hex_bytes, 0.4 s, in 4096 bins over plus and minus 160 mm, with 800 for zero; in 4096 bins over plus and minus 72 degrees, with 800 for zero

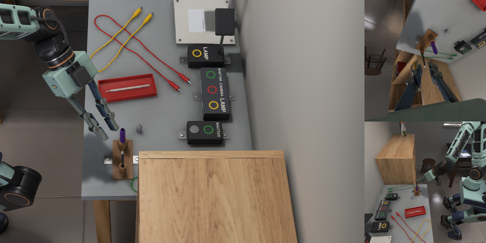R -81 1210 722, 51 75 -43, 64 0 77, 23. Camera 1356, 7 85 52, 100 -8 0

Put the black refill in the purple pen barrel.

7707C09988007FB806D54
